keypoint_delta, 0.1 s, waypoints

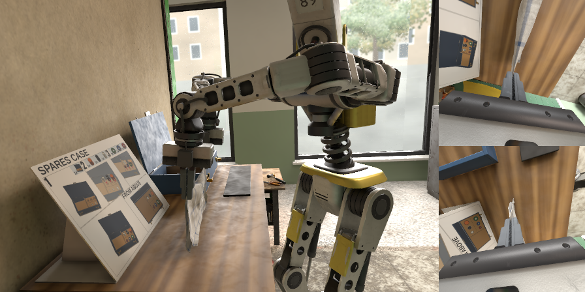R -64 247 949, -11 99 1, 99 11 -10, 2. L -92 246 687, -11 99 1, 99 11 -11, 2. Base. Camera 403, -1 19 98, 100 6 0

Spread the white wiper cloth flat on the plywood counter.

R509513498503501500512500499 L508512498508500499507502499 B500500500
